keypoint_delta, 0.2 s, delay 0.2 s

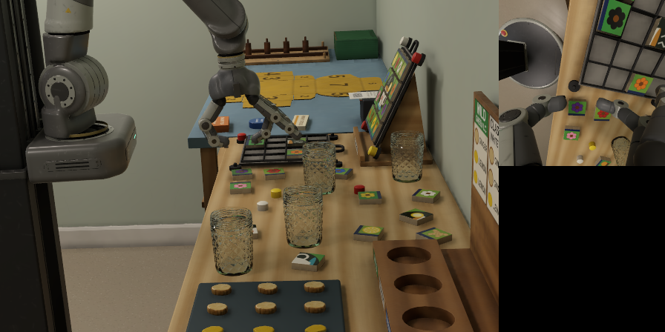R -47 501 1798, 5 100 1, 99 -5 12, 48, tips 0 -37 158, 30 124 157, 0 35 160, -30 125 157. Base. Camera 563, -2 30 96, 100 6 0

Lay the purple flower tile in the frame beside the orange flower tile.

R501519447504499502496500495t500500500i500500500m500500500r500500500 B500500500
